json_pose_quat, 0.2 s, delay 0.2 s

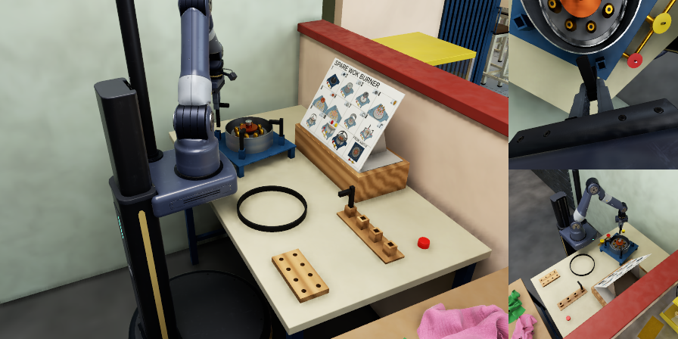R 287 356 205, 0 -1 -100, -64 -77 0, 14. Base. Camera -369 -1248 965, 39 76 -53, 88 -47 -2
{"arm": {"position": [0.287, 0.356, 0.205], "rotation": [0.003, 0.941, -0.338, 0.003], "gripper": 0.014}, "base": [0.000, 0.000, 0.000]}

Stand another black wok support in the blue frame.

{"arm": {"position": [0.280, 0.348, 0.203], "rotation": [0.003, 0.942, -0.334, 0.003], "gripper": 0.000}}
